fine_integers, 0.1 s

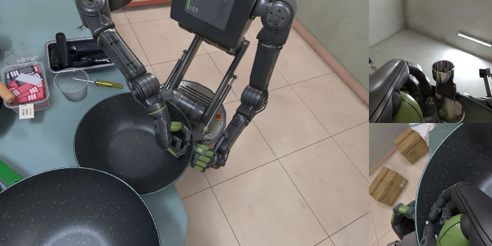R 487 179 82, -37 78 -50, 91 18 -38, 0, tips 18 35 106, 19 56 108, 7 44 67, -10 41 60, -22 40 54. L 491 177 86, 34 -81 47, -45 -58 -68, 4, tips 16 -33 105, 20 -61 107, 7 -44 74, -10 -41 67, -21 -40 60. Camera 849 244 750, -53 -15 -83, -48 86 16
48703,17851,8185,-15142,-14917,-4015,38,1789,3467,10590,1908,5587,10779,681,4424,6725,-986,4105,6031,-2160,4012,5420,49060,17688,8555,7780,-12790,24628,432,1633,-3333,10531,2021,-6090,10726,685,-4441,7447,-994,-4103,6700,-2125,-4006,6043

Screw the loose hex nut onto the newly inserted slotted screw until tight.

48705,17870,8195,-15150,-14919,-4020,0,1835,3685,10509,1913,5303,10631,680,4427,6718,-994,4120,6025,-2106,4012,5453,49061,17721,8533,7790,-12786,24628,122,1833,-3533,10531,1821,-5690,10726,683,-4442,7458,-996,-4103,6622,-2104,-4009,6053
